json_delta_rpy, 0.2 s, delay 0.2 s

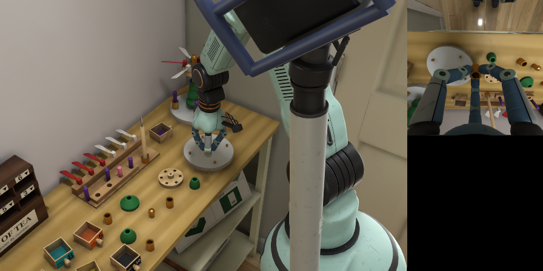R 340 -127 895, -1 1 -100, 49 87 1, 15, tips 0 -15 146, 14 8 146, -13 8 146. Base. Camera -197 725 1815, 41 -63 -65, -83 -55 1

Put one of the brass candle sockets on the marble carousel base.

{"arm": {"position": {"x": 5.1, "y": -39.8, "z": -12.2}, "rotation": {"roll": -0.1, "pitch": 0.0, "yaw": -7.4}, "grip": 0.00}}
